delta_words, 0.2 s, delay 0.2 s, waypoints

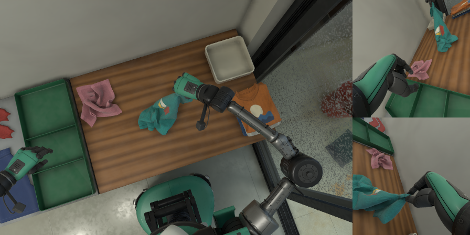R 15 869 250, -13 96 25, -89 -23 38, 0, tips 16 39 126, 17 52 126, 6 45 63, -10 43 56, -22 42 51. L -476 894 2, 15 96 22, -51 26 -82, 16, tips 15 -25 124, 15 -69 125, 6 -43 75, -9 -40 66, -21 -39 59. Base. Camera 1164, 0 99 17, 100 0 0

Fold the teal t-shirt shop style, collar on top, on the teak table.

R right 28 down 31 away 18 tipnear 2 ccw 1t501524490i504477490m500500500r500500500l501499501 L up 1 tipnear 1 ccw 1 open 1t500500500i500500500m500500500r500500500l500500499 B500500500
